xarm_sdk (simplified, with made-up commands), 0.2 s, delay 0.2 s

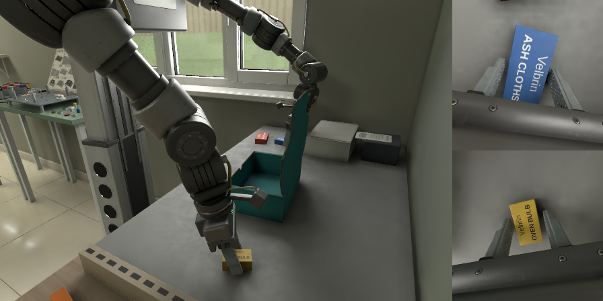R 487 -364 819, 26 9 -96, 32 -95 0, 46. L 492 321 818, -25 7 -97, 27 96 0, 66. Base. Camera 625 -751 1224, -34 86 -39, 94 35 -3
right.set_servo_cartesian([487.2, -364.1, 819.2, -180.0, -15.7, 18.8])
right.set_gripper_position(358)
left.set_servo_cartesian([491.9, 321.4, 817.9, -179.8, -15.1, 164.3])
left.set_gripper_position(511)
base.move(0.0, 0.0, 0.0)

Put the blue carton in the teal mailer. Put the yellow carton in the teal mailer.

right.set_servo_cartesian([487.3, -364.4, 818.9, -180.0, -15.7, 18.8])
right.set_gripper_position(311)
left.set_servo_cartesian([492.2, 321.3, 817.7, -179.9, -15.1, 163.8])
left.set_gripper_position(465)
base.move(-0.1, 0.0, 0.0)
